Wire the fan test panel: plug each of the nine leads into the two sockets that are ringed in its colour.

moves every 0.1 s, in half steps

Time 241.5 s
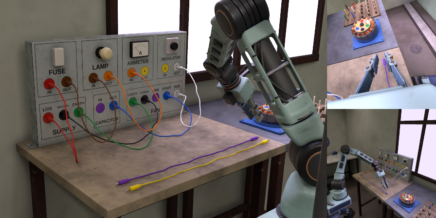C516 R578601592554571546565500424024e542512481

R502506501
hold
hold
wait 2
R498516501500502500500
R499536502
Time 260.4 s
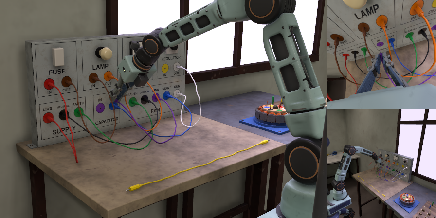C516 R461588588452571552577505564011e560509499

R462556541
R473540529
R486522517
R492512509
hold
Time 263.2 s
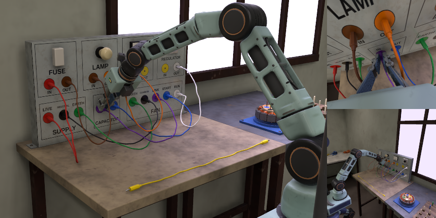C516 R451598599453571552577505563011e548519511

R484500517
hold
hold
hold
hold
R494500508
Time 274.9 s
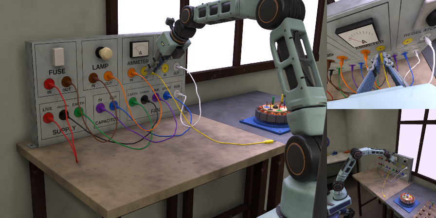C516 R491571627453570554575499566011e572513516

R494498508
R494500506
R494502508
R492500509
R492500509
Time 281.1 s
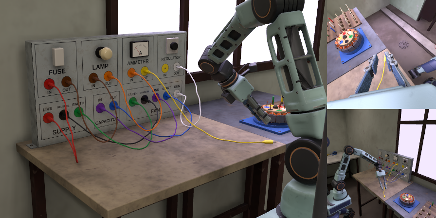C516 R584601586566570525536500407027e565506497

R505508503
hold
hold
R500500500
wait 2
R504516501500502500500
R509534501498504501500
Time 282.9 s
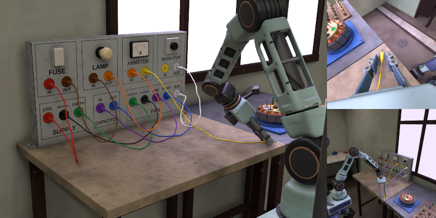C516 R588620586567571522531500405024e559512507

hold
hold
hold
hold
hold
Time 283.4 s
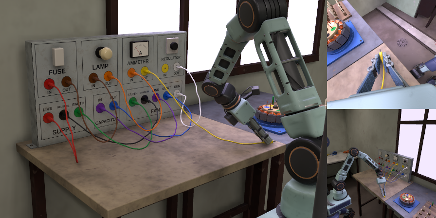C516 R588620586567571522531500405011e559512507

hold
R500494500
R500486500500498500500
R497468503500492500500
R492452507500486500500
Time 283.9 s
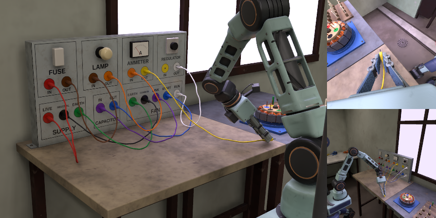C516 R588616587567571524534500406011e561511505

R479442515500476500500
R466438525500466500500
R457440532500462500500
R453444537502462499500
R450448540502462499500
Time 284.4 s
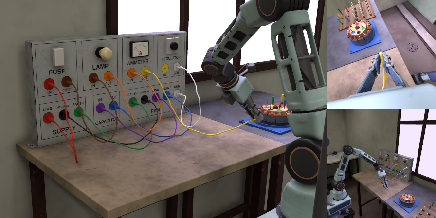C516 R578600594557571542560500420011e568505495

R448448541500462500500
R445450540501462502500
R445454540501462502500
R443456540502462499500
R444460542502464499500
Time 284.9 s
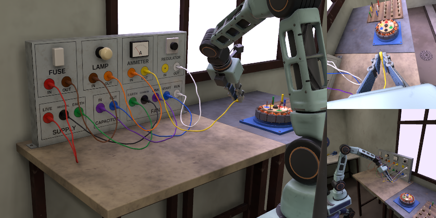C516 R565588604540571558582500443011e572503490

R441462541500462500500
R441464539501462502500
R444466536502462501500
R445468533502462499500
R449468530500462500500
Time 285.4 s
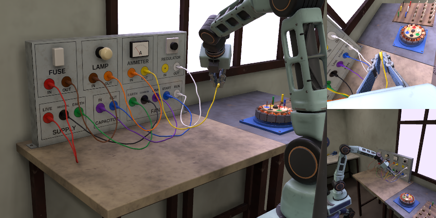C516 R548578615516571569598500478011e574503491

R450470528501462502500
R451472530501462502500
R451474530500462500500
R449478530502462499500
R449480530502460499500
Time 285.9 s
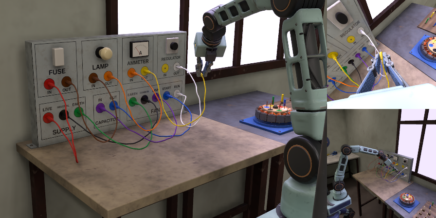C516 R534570623491571570599500513011e576503495

R449480532501460502500
R449484532501462502500
R448488535502462499500
R448492535502462499500
R451498538501460502500
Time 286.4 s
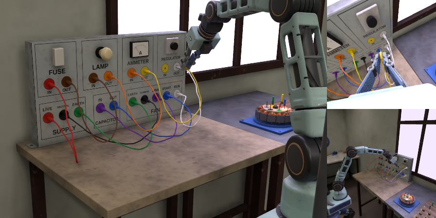C516 R520567633467571562588500547011e578508508

R455506539501462502500
R464516538500474500500
R470520532502486499500
R479516521
R489508512
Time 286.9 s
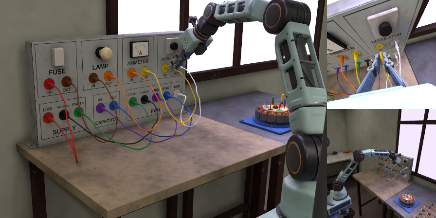C516 R511570642454571554576500565011e578517523

hold
hold
hold
hold
hold
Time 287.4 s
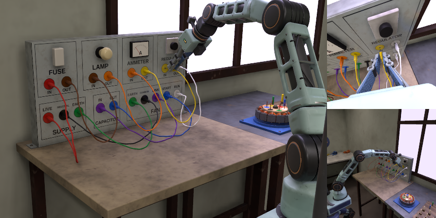C516 R511570642454571554576500565011e578517524

hold
hold
hold
hold
hold
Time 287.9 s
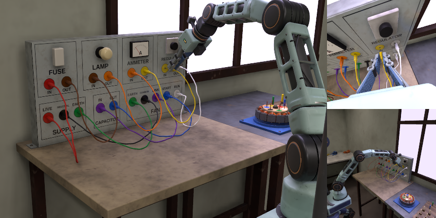C516 R511570642455571554576500564011e578517524

hold
R500502500501498502500
R499502502501496502500
R498500507501494502500
R494500508
R494500508500498500500
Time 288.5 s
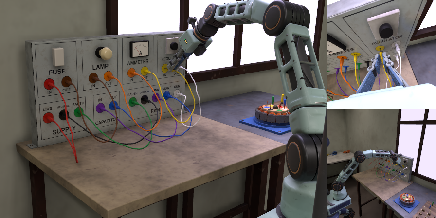C516 R510571643452570553574500567011e579519525

R492500507
R492500509
R492500509
R490500509
R488500510
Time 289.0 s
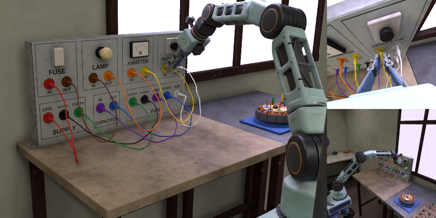C516 R509571645452570552574500567011e577521528

R488500510
R489500512
R486500515
R484500515
R484502515
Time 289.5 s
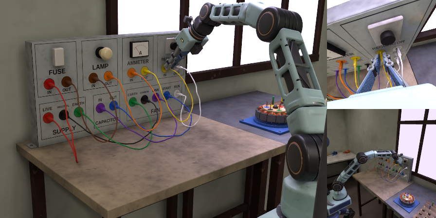C516 R508571647453571552574500567011e575523530

R482500518
R481502518
R481502518
R482502518
hold
hold
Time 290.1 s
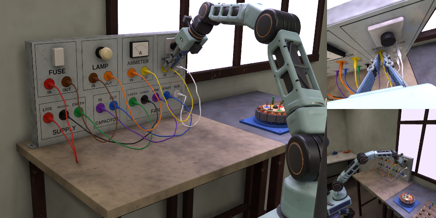C516 R507570647453572551574501567011e574524531

R492502507
R499502498
R501502496
hold
hold
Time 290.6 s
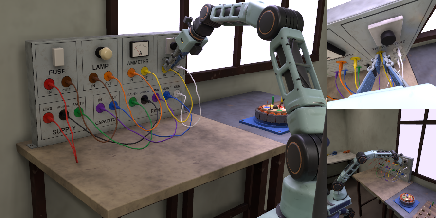C516 R507571647452570553574500567011e576522529

R499502498500500500513
hold
hold
hold
R502498499
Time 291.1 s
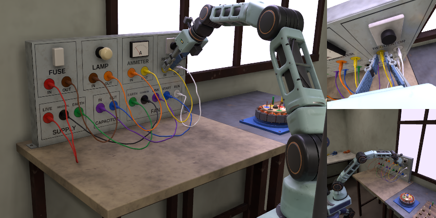C516 R507571647452570553574500567024e576522529

R503496497
R506490494
R514480485
R523472474
R539470457
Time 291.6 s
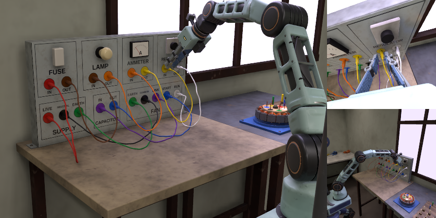C516 R509568644452570553574500567024e578518525

R553476440498500499500
R562482429
R565486424
R565488424499502498500
R558490430
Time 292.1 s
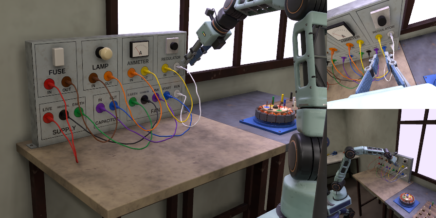C516 R526562625453570554575500566024e587505504

R544494445498502499500
R533496463496502499500
R521498479
R509498489
R503500497
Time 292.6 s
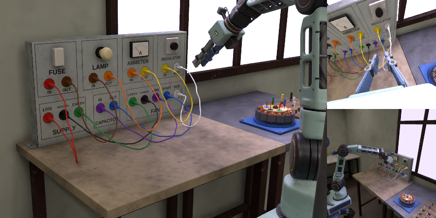C516 R534560615454571553576501565024e588502493

hold
hold
R500500500500500500540
R500500500500500500540
R500500500500500500540
R500500500500500500540
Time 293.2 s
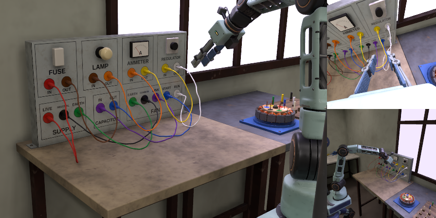C516 R534560615454571553576501565037e588502493

R500500500500500500540
R500500500500500500540
R500500500500500500540
R500500500500500500540
R500500500500500500540
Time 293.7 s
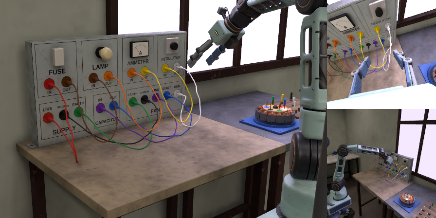C516 R534560615454571553576501565088e588502493

R500500500500500500540
R500500500500500500537
hold
hold
hold
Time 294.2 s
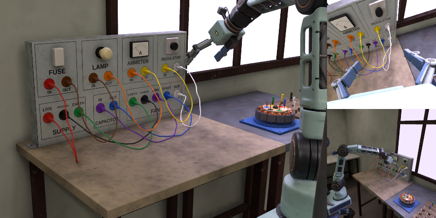C516 R534560615454571553576501565138e588502493

hold
hold
hold
hold
hold
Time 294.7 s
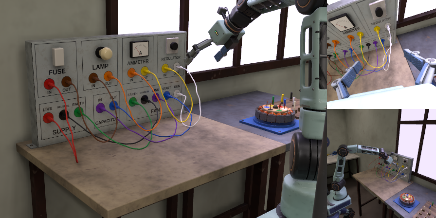C516 R534560615454571553576501565138e588502493

hold
hold
hold
hold
hold
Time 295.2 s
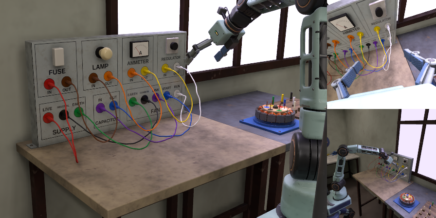C516 R534560615454571553576501565138e588502493

done
